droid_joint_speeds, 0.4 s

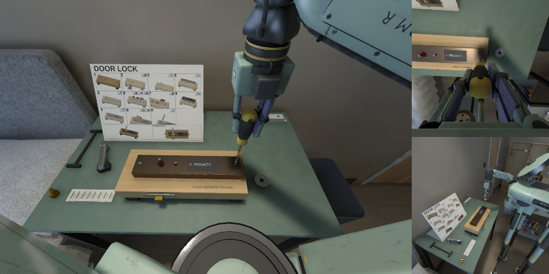R joints 67 118 -50 121 -44 104 47, 507 44 279, 0 0 -100, 40 -92 0, 31. Torso joints 605. Base. Head 22 48. Camera 229 29 533, 62 25 -74, 37 -93 0

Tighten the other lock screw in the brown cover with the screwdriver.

[0.02, 0.01, 0.00, 0.00, 0.02, -0.02, 2.14, 1.00, 0.000, 0.000, 0.000, 0.000, 0.00, 0.00]
